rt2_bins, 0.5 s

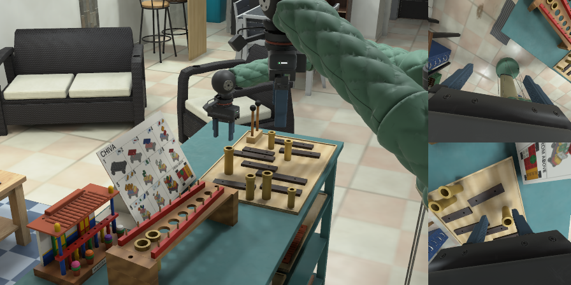R 742 -557 200, 0 -1 -100, 89 -45 0, 53. L 589 316 636, 0 0 -100, 0 -100 0, 110. Base. Camera 644 1303 1003, 6 -91 -41, -100 -7 0

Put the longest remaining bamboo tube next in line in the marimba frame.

0 114 79 95 129 128 128 133 128 128 128 128 128 128 0 128 128 128
